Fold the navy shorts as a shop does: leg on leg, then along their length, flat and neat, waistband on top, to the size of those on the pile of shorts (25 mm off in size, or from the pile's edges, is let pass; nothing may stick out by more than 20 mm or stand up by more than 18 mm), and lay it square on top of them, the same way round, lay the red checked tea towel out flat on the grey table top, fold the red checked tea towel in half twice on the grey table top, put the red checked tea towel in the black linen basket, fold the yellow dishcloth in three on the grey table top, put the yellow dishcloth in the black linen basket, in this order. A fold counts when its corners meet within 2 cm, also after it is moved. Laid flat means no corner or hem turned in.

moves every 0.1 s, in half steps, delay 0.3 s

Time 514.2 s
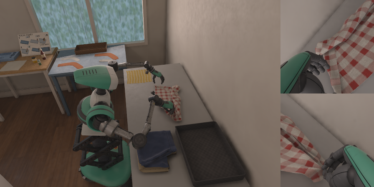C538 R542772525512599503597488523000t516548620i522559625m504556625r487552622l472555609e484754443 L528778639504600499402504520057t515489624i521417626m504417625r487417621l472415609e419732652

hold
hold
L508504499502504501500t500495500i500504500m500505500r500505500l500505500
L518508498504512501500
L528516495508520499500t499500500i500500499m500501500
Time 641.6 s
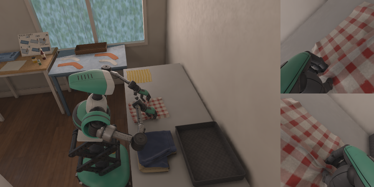C538 R505793534502600501596498527005t517545618i521563623m504566623r487567622l472569609e483754442 L495792587502600501401502488008t517458620i521437624m504434623r487434622l472432609e404736639

Ll500501500
Rm500500501 Lr500501500
R498506499r500499500l500499500 Lm500500501l500501500
Rt499496502i500501501 Lt500503501
Lt500501500
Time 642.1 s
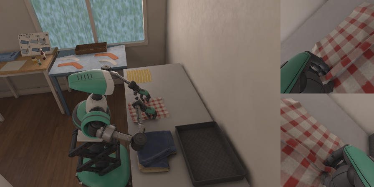C538 R505793534502600501596498527012t516538622i521563624m504566624r487562622l472565610e483754442 L495791587503600501401503488015t515464623i521436624m504434624r487437622l472435609e404736639

R498504499t499494502r500501500l500501500 L499504502r500501500
R498504499i500499501m500497501 Lt501496499i500503500m500502500l500501500
R498504499t500501500i500498500m500499500r500499500l500499500 L497502500t502487496i500507498m500504499
R496504499t501511497i500493498m500497499r500497500l500497500 L496502499t503477491i499512496m500507498
R494504498t502521492i500488496m500494498 L496502499t502480491i499512496m500506498r500501500l500501500
Rt503524489i499487495m500493497 Lm500505499
Rt502519491m500494498r500498500l501499500 L497502500t501484493m500505499r500502500l500502500
R498504499l500499500 Li500512497
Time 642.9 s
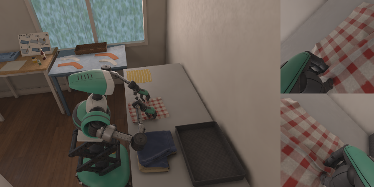C538 R504793534501600500596498527007t516541622i521560625m504564625r487561622l472562610e483754442 L494791587502600501401502488002t517456620i520439624m504438624r487438622l472436609e403736639

Rt502518492i500488496 Lt501484492i500512496m500505498r500502500l501502500
R497504498t502518491i500487496m500495498l500499500 L499502502t501483492i500513496m500506498r500502500l501502500
Rm500494498r500499500l500499500 Li500514496r500502500
Rt502519491r500498500l500498500 Ll500501500
Ri499486495 Lt501482491m500506498l500501500
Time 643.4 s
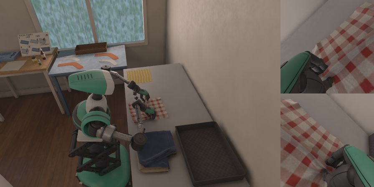C538 R504793534502600501596498527001t516545621i521560624m504561624r487559622l472561610e483754442 L494791587502600500401502488001t517455621i520439624m504439624r487441622l472439609e403735639

Lr500501500
Rm500494498 Lt501481491i499514495m501506498l500501500
Lr500501500
Lr500501500
Ri500485495 Lm500507498r500501500l500501500
Rr501499499 L499502502
Rm501493498 Lt501481491i500515495
Rt502520490r500498500l500499500 Lr500501500
Lt501480490
R498496499498502499500m500493497 L499492502500500500500m500507497l500501500
R497482500500502497500 L499478502500500497500r500501500
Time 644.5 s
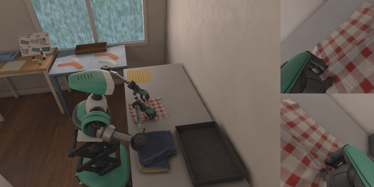C538 R504792534502600501596498527000t517545622i522560625m504560625r488557622l472559609e483754442 L494791587502600500401502488000t518455622i521440625m504441625r487443622l473442609e403735639

R499462502501500496500i498485494 L502458501501498496500i499515494
R500444500502500494500t502521490 L503440500502500494500
R503434500502502494500 L507430500502500494500
R507432500502504494500t502521490e510466510 L510430502499502494500
R513434502501502496500i499484494 L518432503499502494500
R516434502501502496500l501499500 L519434504501502496500
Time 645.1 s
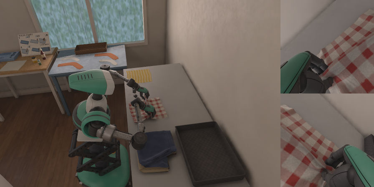C538 R504785534505600501596495526000t516545622i521560625m504560625r487556622l472558609e484752442 L494783587505600501401505488000t518455622i521440625m504441625r487444622l472443609e402734640

R518436503502502494500 L523434502502502494500
R522436503500502493500 L527436504502502494500
R528438502500502493500 L531438505500502493500
R529440504502502494500 L537440507500502493500
R537446504502504494500e504468508 L543446506500502493500
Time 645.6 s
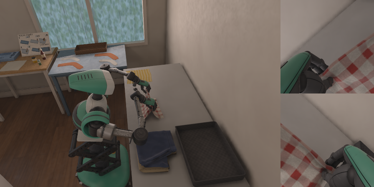C538 R508768535510599502597490524000t516545622i520560625m504560625r487556622l473557609e486744445 L499765588510599501401510489000t518455622i521440625m504441625r487444622l472443609e404732640

R543450506500504493500 L547450506500502493500
R547454506500502493500 L550454506502502494500
R550458506503502492500 L554456506502502494500e543496491
R555464505503502492500 L559462507500502493500
R557468506502502494500 L560466505500502493500
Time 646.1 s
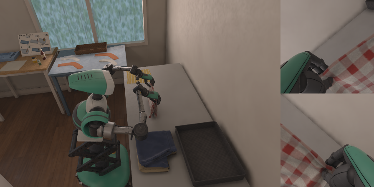C538 R517752536516599503596484521000t516545622i520560625m504560625r487556622l473557609e488736448 L509750589516599501402516491000t518455621i521440625m504441625r487444622l472443609e414733638

R560474508502502494500 L561476507500502493500
R563480508501502491500 L565482509500502493500
R566490507 L567490508500502493500
R566496507502500494500e501492513 L567496508502500494500
R567498506502500494500e501492513 L567500508502500494500
